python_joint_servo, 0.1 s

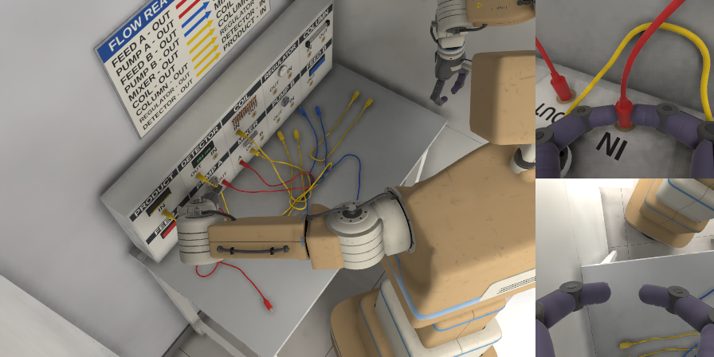R joints 109 -1 -125 71 -71 37 43, 404 -149 231, -19 -9 -98, -42 91 0, 22, tips 0 -20 130, 0 19 130. L joints 65 66 -121 74 1 3 54, 440 513 35, 58 -13 -81, -49 73 -47, 7, tips 0 12 130, 0 -12 131. Torso joints 660. Base. Camera -323 472 1390, 50 -8 -86, -31 -95 -9
right.servo_j([1.900, -0.010, -2.187, 1.245, -1.247, 0.652, 0.747])
right.gripper.move(0.022)
right.move_thumb(0.000, -0.020, 0.130)
right.move_index(0.000, 0.019, 0.130)
left.servo_j([1.140, 1.154, -2.110, 1.290, 0.009, 0.044, 0.948])
left.gripper.move(0.007)
left.move_thumb(0.000, 0.012, 0.130)
left.move_index(0.000, -0.012, 0.131)
torso.move(0.660)
base.move(0.000, 0.000, 0.000)

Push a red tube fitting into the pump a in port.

right.servo_j([1.899, -0.013, -2.190, 1.240, -1.247, 0.655, 0.744])
right.gripper.move(0.023)
right.move_index(0.000, 0.020, 0.130)
left.servo_j([1.139, 1.150, -2.105, 1.279, 0.017, 0.039, 0.950])
left.gripper.move(0.000)
left.move_thumb(0.000, -0.009, 0.114)
left.move_index(0.000, 0.019, 0.105)
